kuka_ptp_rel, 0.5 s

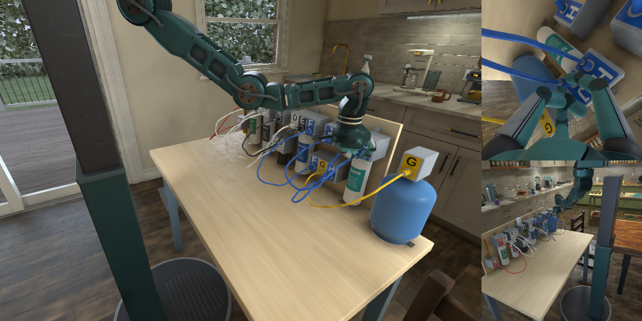R joints 44 47 55 0 -102 -49, 563 -366 249, 65 6 -76, 76 7 65, 22, tips 0 29 107, 13 8 153, -11 7 151. Torso joints 799. Base. Camera -92 -735 579, 47 75 -46, 85 -53 0

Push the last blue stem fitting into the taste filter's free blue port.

PTP_REL {A1 -0.38, A2 0.84, A3 -1.65, A4 -0.02, A5 0.80, A6 0.37}
GRIP(7.0)
